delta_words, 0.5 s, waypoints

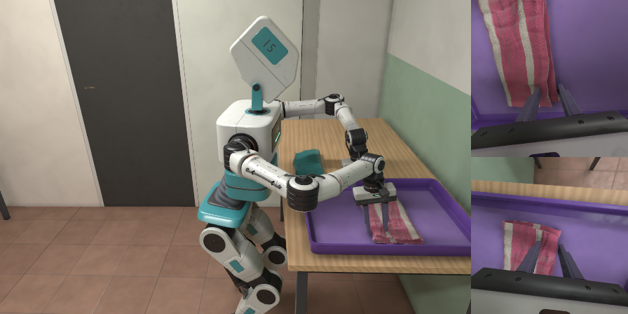R 459 779 1012, 17 98 -2, -98 17 10, 46. L 480 779 1232, 17 98 -2, -98 18 10, 46. Base. Camera 813, -2 43 90, 100 5 0

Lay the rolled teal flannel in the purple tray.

R left 40 up 51 away 9 tipaway 0 open 40 L left 39 up 51 away 7 tipaway 0 open 40 B500500500
